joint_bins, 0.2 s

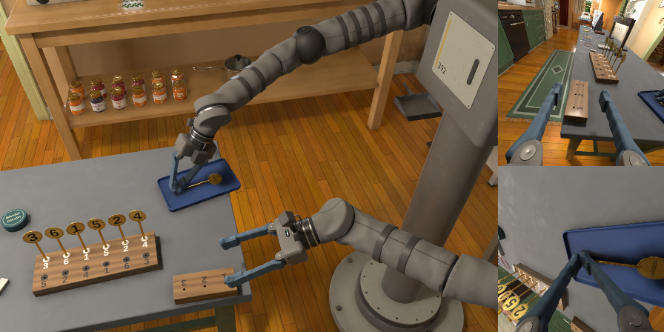R joints 75 5 -85 40 -132 61 -80, 803 -54 842, 49 12 -86, -84 -21 -50, 0. L joints 49 51 -72 105 7 -58 -81, 698 261 913, 94 -2 -34, -2 -100 0, 80. Camera 740 779 1693, -12 -71 -69, -98 18 -2

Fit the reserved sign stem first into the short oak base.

128 140 124 153 120 133 143 1 128 128 128 128 128 128 128 165
